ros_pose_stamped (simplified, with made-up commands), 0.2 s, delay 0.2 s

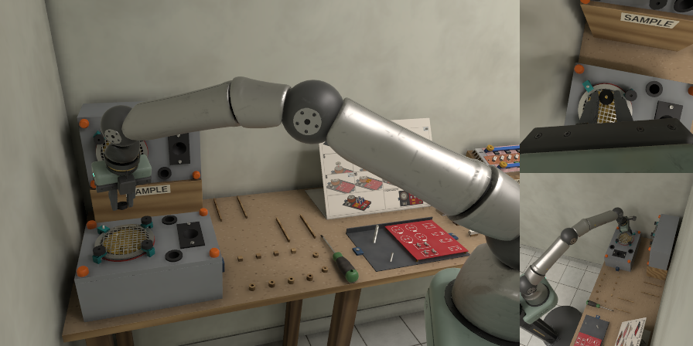R 810 -27 205, 29 -21 -94, -65 -76 -3, 24. Base. Camera 295 597 670, 26 -85 -45, -95 -31 4
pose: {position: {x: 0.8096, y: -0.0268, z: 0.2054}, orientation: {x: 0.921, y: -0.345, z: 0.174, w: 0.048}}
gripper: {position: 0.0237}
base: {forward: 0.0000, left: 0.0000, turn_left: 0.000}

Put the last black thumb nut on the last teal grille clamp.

pose: {position: {x: 0.8483, y: -0.0069, z: 0.1800}, orientation: {x: 0.948, y: -0.236, z: 0.208, w: 0.048}}
gripper: {position: 0.0000}
base: {forward: -0.0001, left: 0.0000, turn_left: 0.000}
